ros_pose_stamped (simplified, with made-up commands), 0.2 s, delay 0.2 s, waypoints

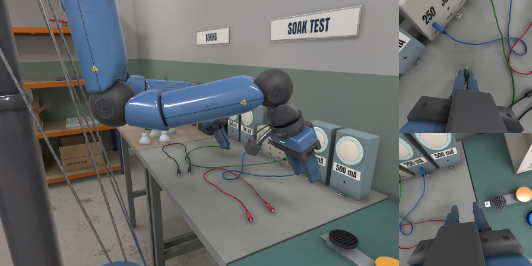R 479 -414 123, 47 -4 -88, -8 -100 0, 35. L 543 31 42, 22 -45 -87, -90 -43 0, 10. Base. Camera 11 -802 392, 43 85 -29, 89 -46 -2
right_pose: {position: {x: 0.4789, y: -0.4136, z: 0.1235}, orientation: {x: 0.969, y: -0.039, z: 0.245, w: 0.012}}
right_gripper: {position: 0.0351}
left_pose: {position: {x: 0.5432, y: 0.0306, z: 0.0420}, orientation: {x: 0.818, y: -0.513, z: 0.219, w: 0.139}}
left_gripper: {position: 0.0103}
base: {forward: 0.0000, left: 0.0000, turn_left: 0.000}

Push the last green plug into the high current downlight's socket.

right_pose: {position: {x: 0.4737, y: -0.4015, z: 0.1105}, orientation: {x: 0.952, y: -0.189, z: 0.237, w: 0.047}}
left_pose: {position: {x: 0.5630, y: 0.0441, z: 0.0487}, orientation: {x: 0.885, y: -0.387, z: 0.237, w: 0.105}}
left_gripper: {position: 0.0003}
base: {forward: 0.0010, left: -0.0001, turn_left: 0.001}
